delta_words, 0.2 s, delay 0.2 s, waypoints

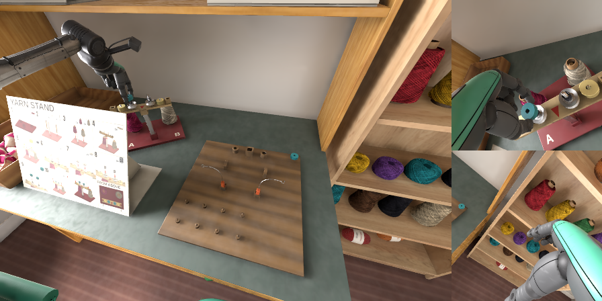R 428 73 139, -1 100 0, 21 0 98, 96, tips 15 -12 123, 21 106 124, 4 106 125, -13 107 122, -28 104 102. L -344 291 578, 1 100 1, 33 0 -94, 8, tips 6 -32 124, 23 -65 125, 7 -45 70, -10 -42 63, -22 -41 56. Base. Head 12 39. Camera 508, -1 70 72, 100 2 0

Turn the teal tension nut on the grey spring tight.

R left 1 down 1 tipaway 0t500500500i500500500r500500500 L near 1 close 8t493497500i507504500m500500500r500500500l501500499 B500500500 E501500
